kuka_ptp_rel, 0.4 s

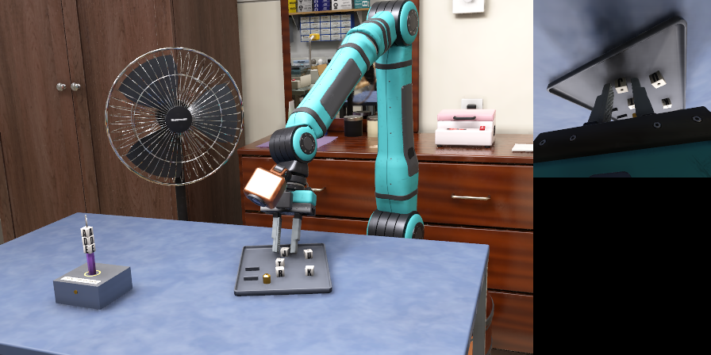R joints 39 -3 125 15 34 -30, 541 -350 22, 41 -15 -90, 34 94 0, 28. Base. Camera 1814 -417 470, -97 3 -22, 4 100 -5

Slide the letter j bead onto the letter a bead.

PTP_REL {A1 0.06, A2 0.02, A3 -0.06, A4 0.02, A5 0.16, A6 -0.01}
GRIP(0.1)
